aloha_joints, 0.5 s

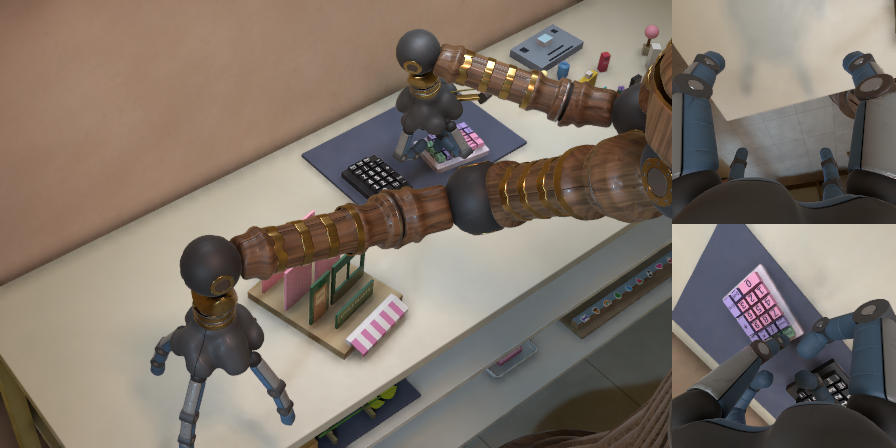R joints 73 19 -77 96 4 -109 -59, 543 -415 66, -14 -26 -96, 44 85 -29, 16, tips 0 -2 179, 34 0 132, 0 34 132, -34 0 132. L joints -42 45 87 98 -46 -98 39, 633 357 156, 0 0 -100, 0 -100 0, 195, tips 0 110 179, 110 0 179, 0 -110 179, -110 0 179. Torso joints 530. Base. Camera 151 1156 1469, 25 -65 -72, -92 -39 3
[-0.738, 0.788, 1.512, 1.704, -0.795, -1.704, 0.684, 1.00, 0.000, 0.110, 0.179, 0.110, 0.000, 0.179, 0.000, -0.110, 0.179, -0.110, 0.000, 0.179, 1.269, 0.334, -1.344, 1.673, 0.071, -1.901, -1.035, 0.08, 0.000, -0.002, 0.179, 0.034, 0.000, 0.132, 0.000, 0.034, 0.132, -0.034, 0.000, 0.132, 0.530, 0.000, 0.000, 0.000]

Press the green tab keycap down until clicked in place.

[-0.740, 0.787, 1.513, 1.703, -0.795, -1.703, 0.686, 1.00, 0.000, 0.110, 0.179, 0.110, 0.000, 0.179, 0.000, -0.110, 0.179, -0.110, 0.000, 0.179, 1.226, 0.353, -1.314, 1.581, 0.092, -1.827, -1.029, 0.08, 0.000, 0.000, 0.179, 0.034, 0.000, 0.132, 0.000, 0.034, 0.132, -0.034, 0.000, 0.132, 0.531, 0.000, 0.000, 0.000]
